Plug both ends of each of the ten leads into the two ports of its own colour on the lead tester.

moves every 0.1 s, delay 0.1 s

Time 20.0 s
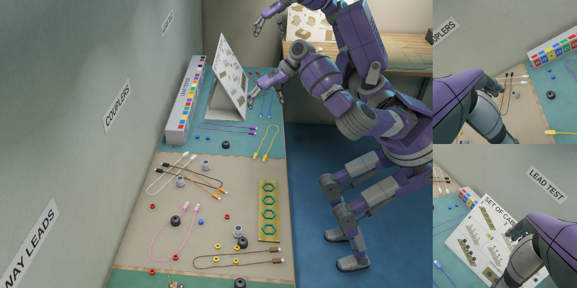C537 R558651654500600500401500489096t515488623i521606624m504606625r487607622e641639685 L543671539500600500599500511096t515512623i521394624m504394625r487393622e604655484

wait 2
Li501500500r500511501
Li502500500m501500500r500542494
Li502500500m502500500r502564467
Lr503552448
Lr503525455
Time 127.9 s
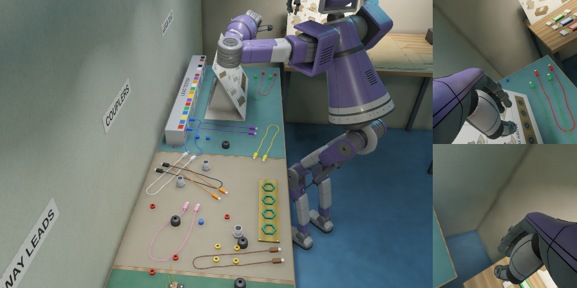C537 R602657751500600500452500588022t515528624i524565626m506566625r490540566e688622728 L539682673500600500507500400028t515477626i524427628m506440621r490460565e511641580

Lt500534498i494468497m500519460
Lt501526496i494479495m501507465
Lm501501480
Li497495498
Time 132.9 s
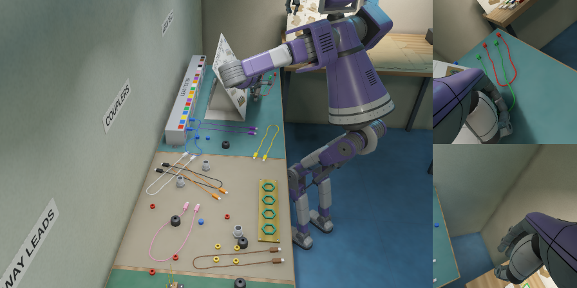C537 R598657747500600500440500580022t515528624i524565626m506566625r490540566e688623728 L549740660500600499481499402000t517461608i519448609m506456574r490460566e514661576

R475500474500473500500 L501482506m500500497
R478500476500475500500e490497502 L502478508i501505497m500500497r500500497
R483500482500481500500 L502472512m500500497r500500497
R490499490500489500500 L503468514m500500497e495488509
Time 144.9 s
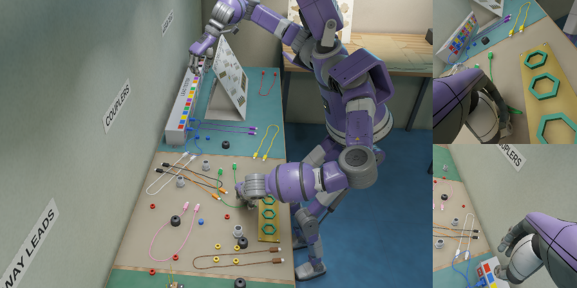C537 R485657574499600500417499444022t515528624i524565626m506566625r490540566e532622658 L525739476501600500524500403000t518461607i519449608m506455564r490458557e595664441

hold
hold
hold
hold
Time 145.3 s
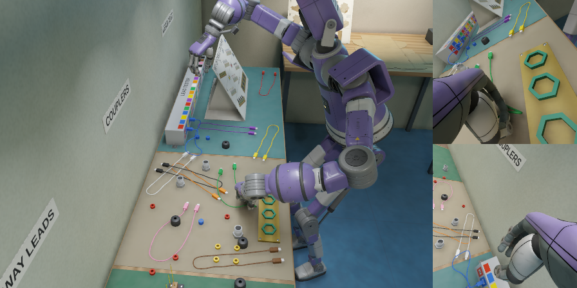C537 R485657574499600500417499444022t515528624i524565626m506566625r490540566e532622658 L525739476501600500524500403000t518461607i519449608m506455564r490458557e595664441

hold
Lt500497498i500502498m500500502r500500502
Lt500502499i499495499r500501505
Lt500507500i499490500m500501505r500500506
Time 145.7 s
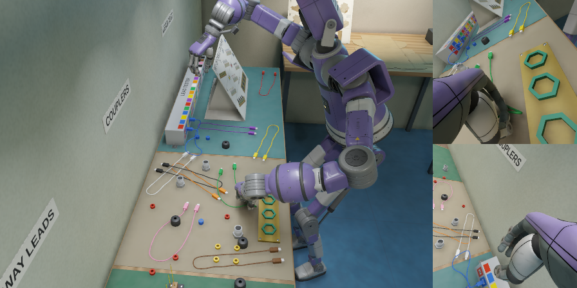C537 R485657574499600500417499444022t515528624i524565626m506566625r490540566e532622658 L525739476501600500524500403000t517461607i519448608m506455566r490458559e595664441

Lt500508500i499489500m500501508r500501506
Lt500506500i499493500r500501505
Lm500500505
hold
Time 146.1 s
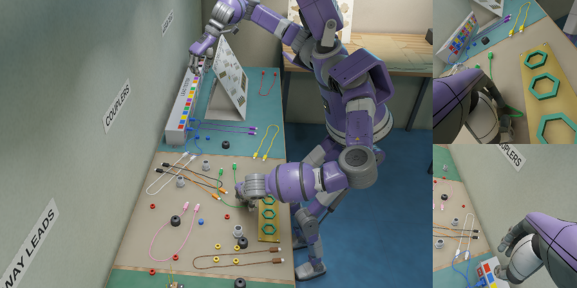C537 R485657574499600500417499444022t515528624i524565626m506566625r490540566e532622658 L525739476501600500524500403007t517469606i518437608m506456573r490459566e595664441

L500499500
L500496500
L500492500
L500484500
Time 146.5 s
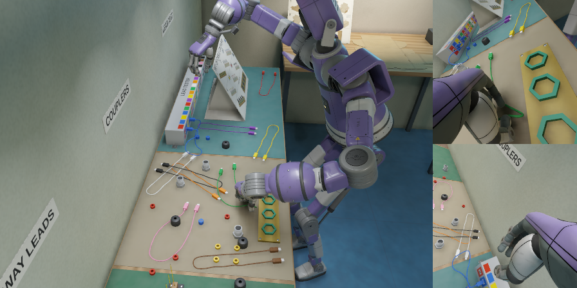C537 R485657574499600500417499444022t515528624i524565626m506566625r490540566e532622658 L525738476500600500524500403007t517469606i518437607m506456574r490459566e595664441

L499476500500499500500
L494467499500494500500
L489462497500487500500
L483457495500479500500
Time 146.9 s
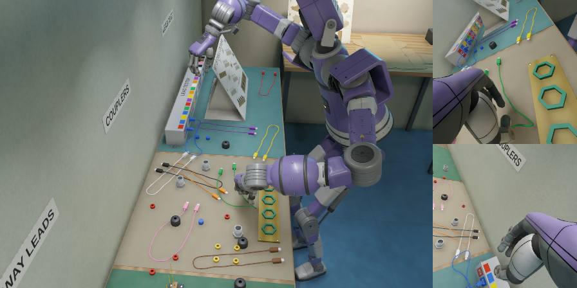C537 R485657574499600500417499444022t515528624i524565626m506566625r490540566e532622658 L523725476500600500533500405007t517469606i518437607m506456574r490459566e597659439

L479458494500473500500
L477458495501471500500e503483497
L477459495501471500500
L482468496500477500500
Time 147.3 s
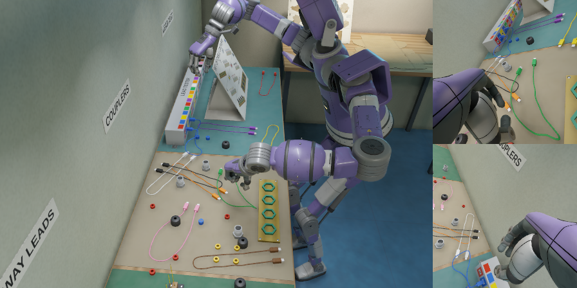C537 R485657574499600500417499444022t515528624i524565626m506566625r490540566e532622658 L514708474501600500566500425007t517469606i518437607m506456574r490459566e599653438

L488479497500484500500
L494489498500492500500
hold
hold
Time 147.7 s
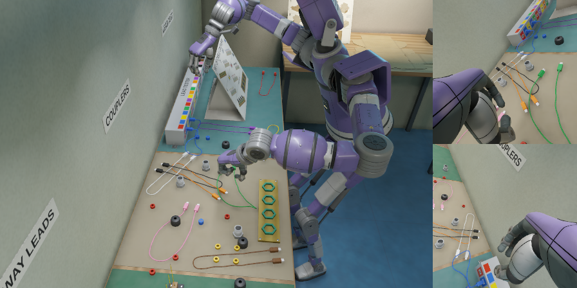C537 R485657574499600500417499444022t515528624i524565626m506566625r490540566e532622658 L511702473501600500576500436007t517469606i518437607m506456574r490459566e599651438

hold
L500500500
hold
Lt500501502i500499503m500500501
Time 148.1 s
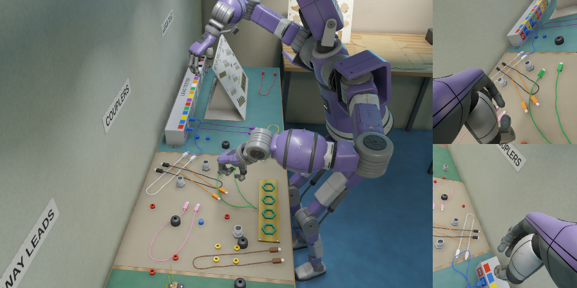C537 R485657574499600500417499444022t515528624i524565626m506566625r490540566e532622658 L511702473501600500576500435007t517469606i518437607m506456574r490459566e599651438

Lt501507509i499490511m499499511
Lt501523517i501475517m498486534
Lt501535515i504464513m499456547
Lt500534508i504471506m501442538
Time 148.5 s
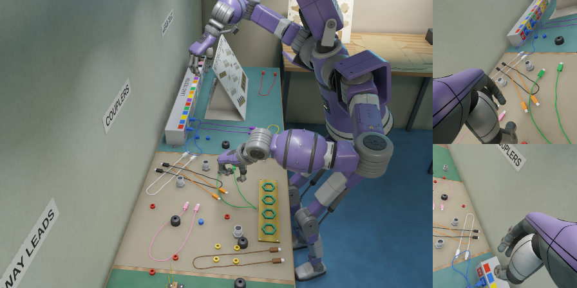C537 R485657574499600500417499444022t515528624i524565626m506566625r490540566e532622658 L511702473500600500576500435046t519490623i518412625m505444608r490459566e599651438

Lt497522500i505485500m502458517
Lt497510498i503493499m501474502
hold
hold
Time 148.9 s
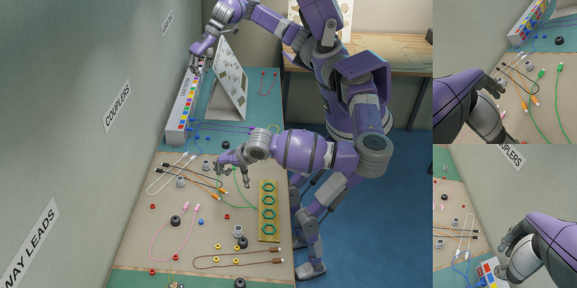C537 R485657574499600500417499444022t515528624i524565626m506566625r490540566e532622658 L511702473500600500576500435096t516511623i523395624m506396625r490459566e599651438

hold
hold
hold
hold
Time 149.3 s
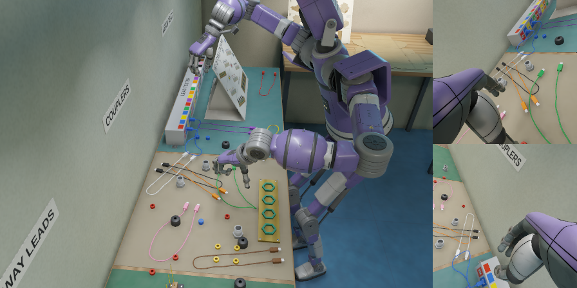C537 R485657574499600500417499444022t515528624i524565626m506566625r490540566e532622658 L511702473500600500576500435096t515512623i523394624m506394625r490459566e599651438

hold
hold
hold
hold
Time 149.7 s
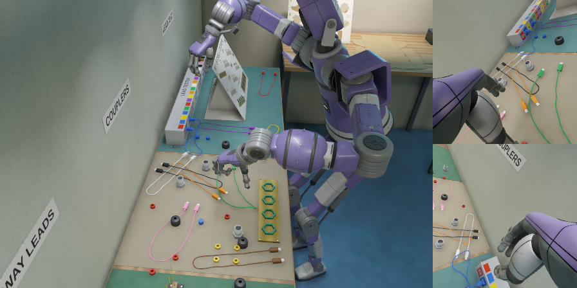C537 R485657574499600500417499444022t515528624i524565626m506566625r490540566e532622658 L511702473500600500576500435096t515512623i523394624m506394625r490459566e599651438

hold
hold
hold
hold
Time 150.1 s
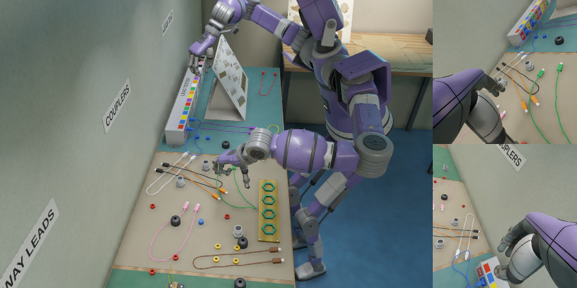C537 R485657574499600500417499444022t515528624i524565626m506566625r490540566e532622658 L511702473500600500576500435096t515512623i523394624m506394625r490459566e599651438

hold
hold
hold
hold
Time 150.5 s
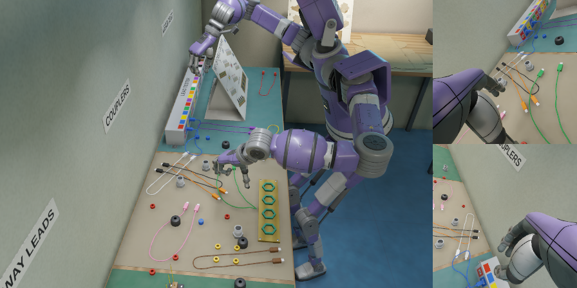C537 R485657574499600500417499444022t515528624i524565626m506566625r490540566e532622658 L511702473500600500576500435096t515512623i523394624m506394625r490459566e599651438

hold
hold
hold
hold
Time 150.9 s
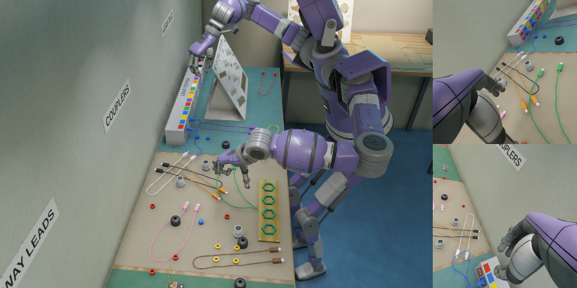C537 R485657574499600500417499444022t515528624i524565626m506566625r490540566e532622658 L511702473500600500576500435096t515512623i523394624m506394625r490459566e599651438

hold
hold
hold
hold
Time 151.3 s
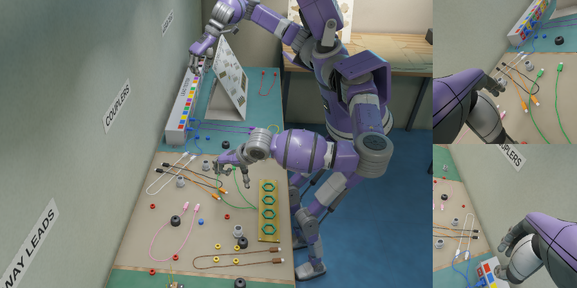C537 R485657574499600500417499444022t515528624i524565626m506566625r490540566e532622658 L511702473500600500576500435096t515512623i523394624m506394625r490459566e599651438

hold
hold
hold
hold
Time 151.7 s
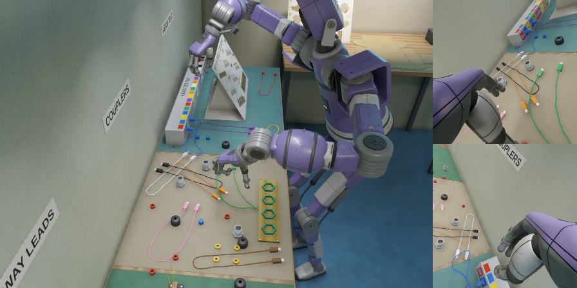C537 R485657574499600500417499444022t515528624i524565626m506566625r490540566e532622658 L511702473500600500576500435096t515512623i523394624m506394625r490459566e599651438

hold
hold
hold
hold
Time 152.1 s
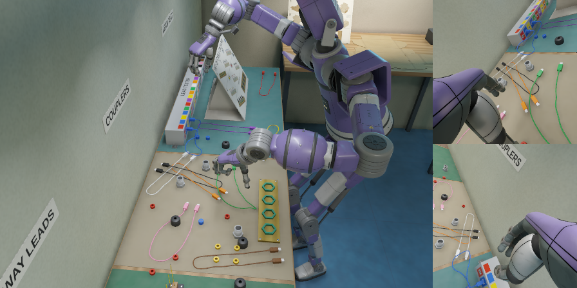C537 R485657574499600500417499444022t515528624i524565626m506566625r490540566e532622658 L511702473500600500576500435096t515512623i523394624m506394625r490459566e599651438

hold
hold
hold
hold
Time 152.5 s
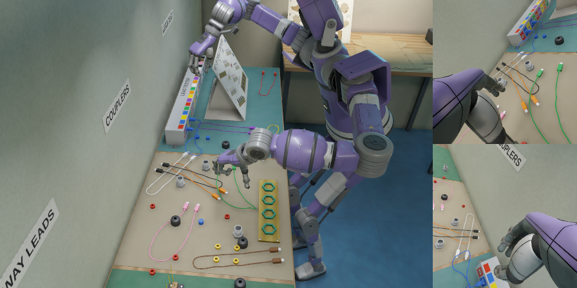C537 R485657574499600500417499444022t515528624i524565626m506566625r490540566e532622658 L511702473500600500576500435096t515512623i523394624m506394625r490459566e599651438

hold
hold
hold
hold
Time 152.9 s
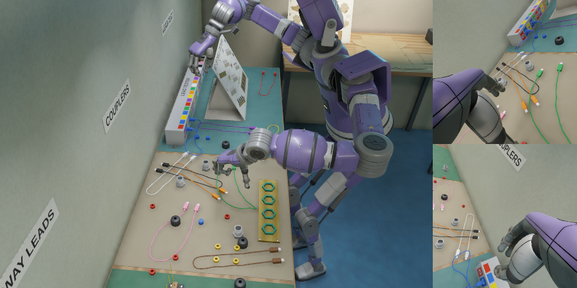C537 R485657574499600500417499444022t515528624i524565626m506566625r490540566e532622658 L511702473500600500576500435096t515512623i523394624m506394625r490459566e599651438

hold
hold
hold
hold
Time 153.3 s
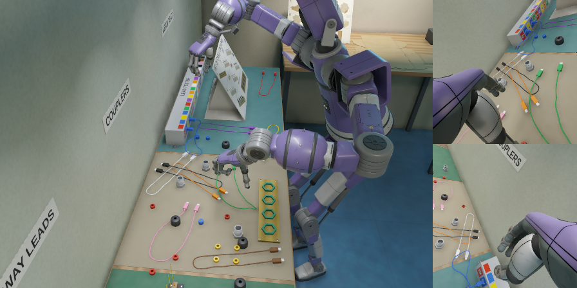C537 R485657574499600500417499444022t515528624i524565626m506566625r490540566e532622658 L511702473500600500576500435096t515512623i523394624m506394625r490459566e599651438

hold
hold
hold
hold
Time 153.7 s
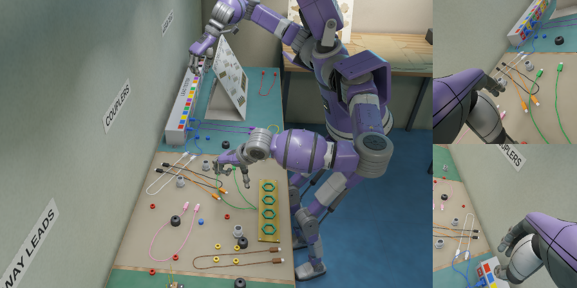C537 R485657574499600500417499444022t515528624i524565626m506566625r490540566e532622658 L511702473500600500576500435096t515512623i523394624m506394625r490459566e599651438

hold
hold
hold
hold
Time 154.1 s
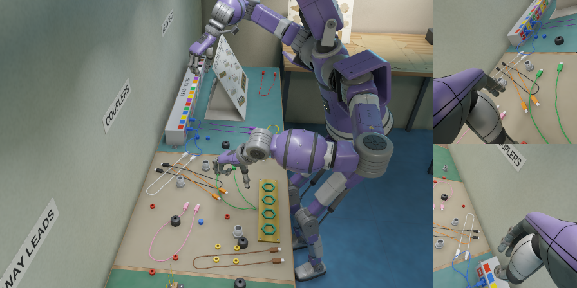C537 R485657574499600500417499444022t515528624i524565626m506566625r490540566e532622658 L511702473500600500576500435096t515512623i523394624m506394625r490459566e599651438

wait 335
R504500497500497500500 L500491500500497500500t500494501i501505501m500502500
R510500494500493500500 L500480501500493500500t500487502i501511501m500508500
R518500490500487500500 L501463505500486501500t500483501i500515501m500513500
R522500487500483500500 L504454513500481500500t499485501i500512500m500513500
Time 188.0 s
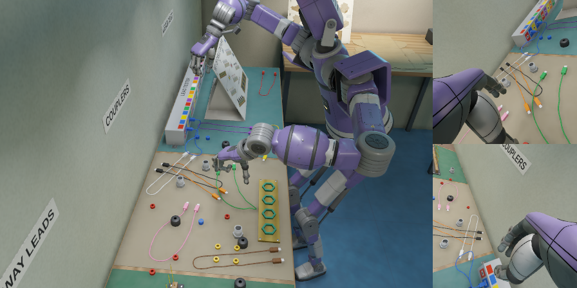C537 R488657572499600500423499437022t515528624i524565626m506566625r490540566e532622658 L511695473500600500582500443082t516501624i524405625m506401625r490459566e600649437

R520500488500484500500 L508456528500476500500t499487500i500512500m500512500
R514500491500489500500 L512467542500475500500t500487500i500512500m500512500
R507500496 L515483552500476500500t500485500i500512500m500512500e485492502
L517494557501478500500t500487500i500512500m500512500e474494505
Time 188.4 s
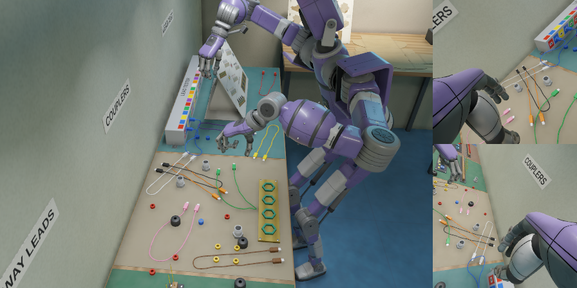C537 R495657568499600500434499425022t515528624i524565626m506566625r490540566e531623658 L516680488500600499596500473050t515484624i524420625m506417625r490459566e598645438

L517501558501479499500t500490500i500512500m500512500
L517502558501480499500t500493500i500511500m500512500
L517502560501480500500t500498500i500505500m500510500
L517502559501480500500t500497500i500503500m500505500
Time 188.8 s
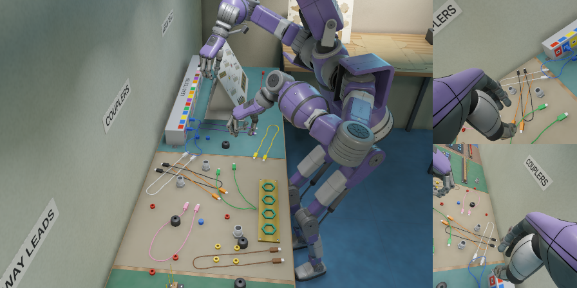C537 R495657568499600500434499425022t515528624i524565626m506566625r490540566e531623658 L523681512500600500600500501026t515474625i524433625m506431625r490459566e578644444

L516503558500480499500i500502500m501500500e424491550
L516505557500480499500t501493498i500505499m500501499r500500497e428479561
L516514555500477500500t500499500i500501500m500501500r500501500e435471571
L515526548500475500500t500501500i500499500e448474576
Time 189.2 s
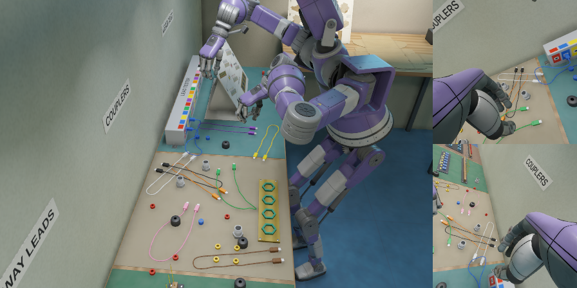C537 R495657568499600500434500425022t515528624i524565626m506566625r490540566e531623658 L530684535500600500595500530019t515469624i524436625m506433625r490460565e549637468

L511540535500475500500r500500501e462486567
R500500499500499500500 L506549521501477500500e476494553
R500501499 L503542508501484500500e487498532
L501528502501490500500e494495519
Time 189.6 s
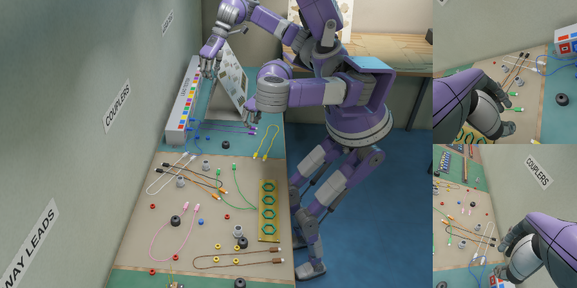C537 R495657568499600500435499424022t515528624i524565626m506566625r490540566e531623658 L533701545499600500582501558023t515472624i524434625m506434625r490460566e538633490

L500514500500495500500e497498508
L500504500500498500500e499499502
hold
hold
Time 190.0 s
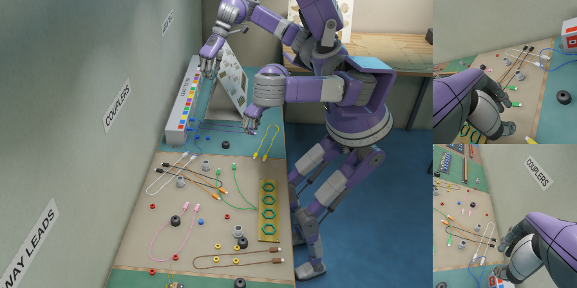C537 R495657568499600500435499424022t515528624i524565626m506566625r490540566e531623658 L533705545500600500579500562023t515472624i524434625m506434625r490460566e537633492

hold
B500498495
B501494487
B501489476
L499500502 B502485467
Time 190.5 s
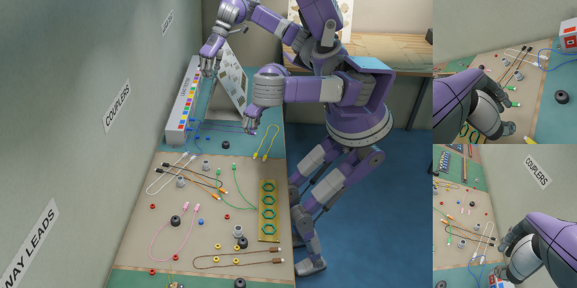C537 R494657572499600500433499426022t515528624i524565626m506566625r490540566e534623662 L532705548500600500580500560023t515472624i524434625m506434625r490460566e534633497

B502481457
B503478449
B503474441
B503471434
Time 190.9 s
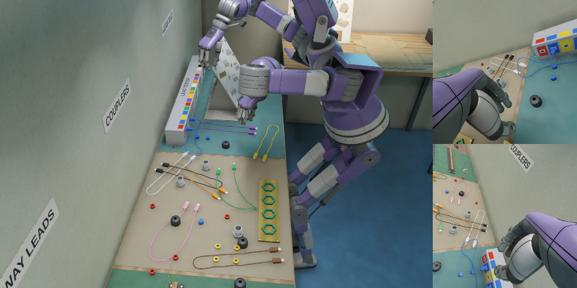C537 R493657595499600500424499435022t515528624i524565626m506566625r490540566e545623681 L528705567500600500587500549023t515472624i524434625m506434625r490460566e522633518

B502469428
B502466422
B503465419
B503463416
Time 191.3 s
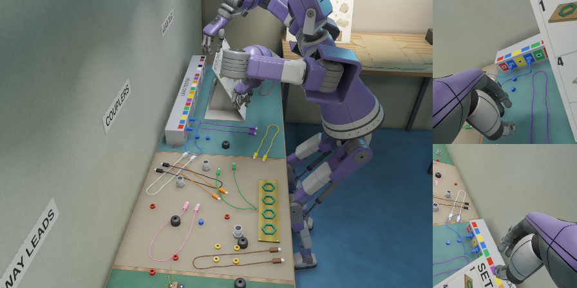C537 R499657633499600500412499452022t515528624i524565626m506566625r490540566e568623707 L526705598500600500596500530023t515472624i524434625m506434625r490460566e511633552

B503463415
B503463415
B503463416
B502464417
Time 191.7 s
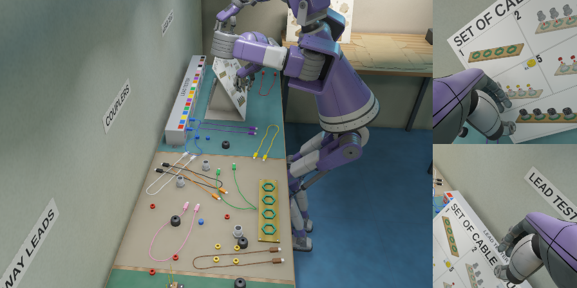C537 R514657675499600500403499475022t515528624i524565626m506566625r490540566e600623729 L533705634500600500600500505023t515472624i524434625m506434625r490460566e506633593

B502464419
B503466423
B503469429
B503472435
